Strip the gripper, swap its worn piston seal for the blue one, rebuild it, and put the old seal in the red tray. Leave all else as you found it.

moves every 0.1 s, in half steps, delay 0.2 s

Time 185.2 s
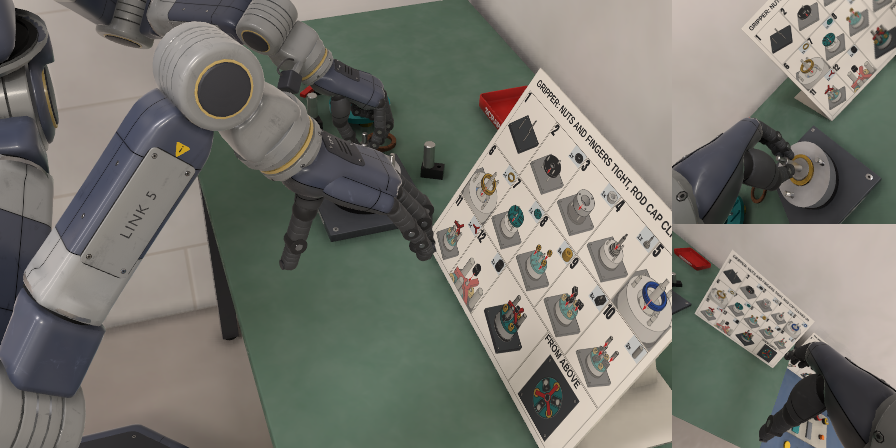C540 R503635406500600500596500528096t515488623i521606624m504606625r487607622l472604602e436635358 L508690528509600501400509498005t515464624i524445625m507442625r490457556l478458551e417659574

L497508500
hold
hold
hold
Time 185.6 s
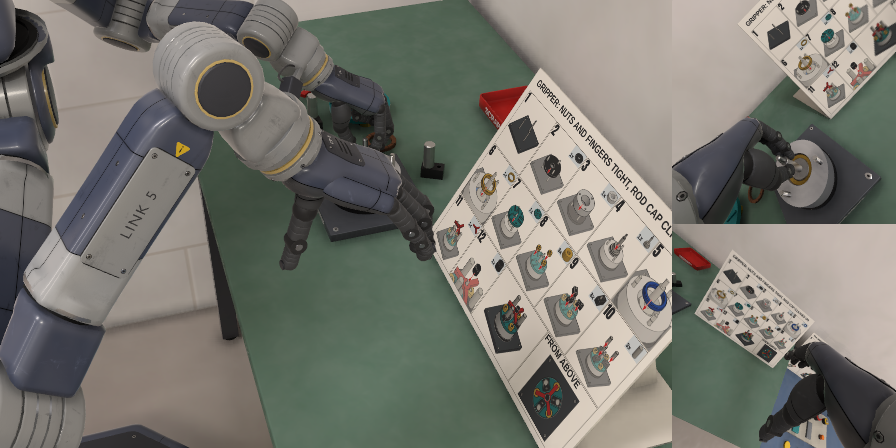C540 R503635406500600500596500528096t515488623i521606624m504606625r487607622l472604602e436635358 L508692528509600500400509498005t515464624i524446625m507442625r490457556l478458551e416660574

L497500503t500493498i499502500m499505498
Lt500501500i500501500m500501500
Lt500502500i500499500m500499500
L497500500t500503500i500497500m500497500
Lt500503500i500495500m500496500
Lt500507500i500490500m500492500r500501502l500501501
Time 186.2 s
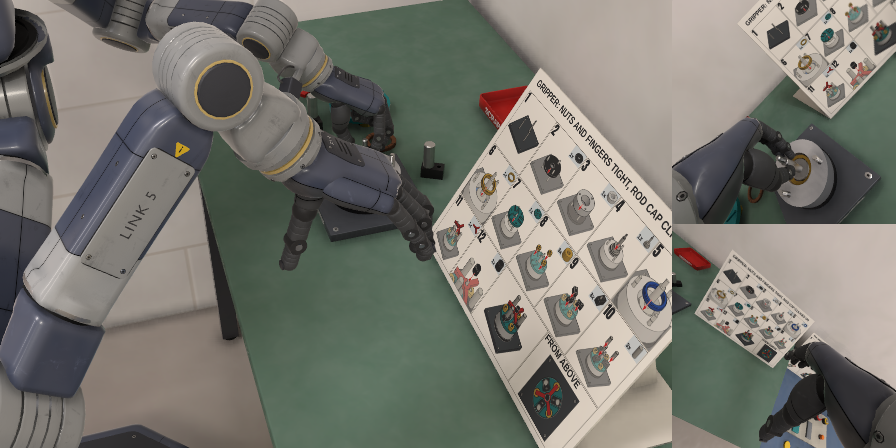C540 R503635406500600500596500528096t515488623i521606624m504606625r487607622l472604602e436635358 L508693528509600500400509498008t515466625i524445625m507441626r490457556l478458551e416660574

Lt500514500i500484500m500485500r500504504l501503503
Li500486500m500488499r500501505l501502505
Lr500501503l500501503
Lr500499505l500500502
